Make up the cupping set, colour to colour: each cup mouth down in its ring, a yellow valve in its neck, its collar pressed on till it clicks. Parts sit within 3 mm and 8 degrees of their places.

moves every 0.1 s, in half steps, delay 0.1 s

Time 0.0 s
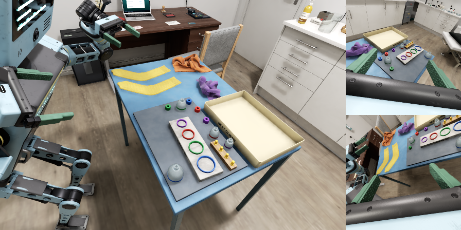C544 R436571339550551570558540429110e436592247 L462573435584529455453501412110e405619504

hold
R500494500e496492498 L500494500e496494504
R498480500e490478493 L498480500e490474505
R496464500e488464493 L496462500e485456507
R498452500500500498500e492456497 L498450500500500498500e485446507
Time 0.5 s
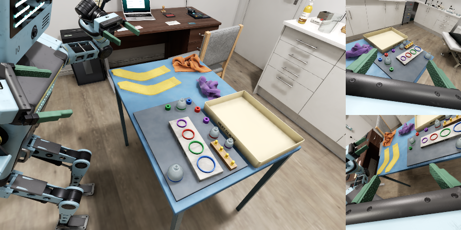C544 R436567339550551570558540429110e435589246 L461570435584529455453501412110e404617505

R500446500e498452504 L500446500e494442504
R500456500e498460504 L500458500e496454502
R500466500e496470500 L500468500e494464502
R502472500e496474500 L500472500e494468500
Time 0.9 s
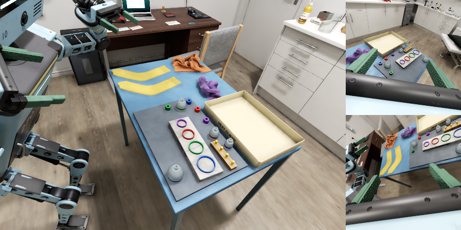C544 R436557339551550570558540429110e434580247 L461559435585528455453501412110e402605506

R502470500e496472500 L502470500e494466500
R502474500e494476498 L502474500e490470501
R502488500500500502500e492486495 L502490500500500502500e486480503
L502500500e490494501
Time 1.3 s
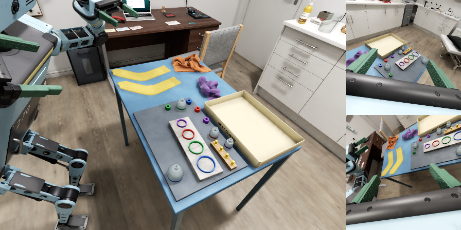C544 R436551339551550570558540429110e433574246 L461553435585528455453501412110e400598506

hold
hold
hold
hold
B504497500
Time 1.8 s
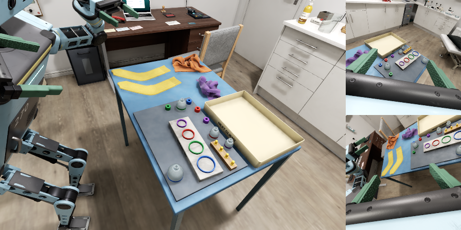C544 R436552339550551570558540429110e432573246 L462554435584529455453501412110e399598506

B511491500
B519485500
B526479500
B533473500
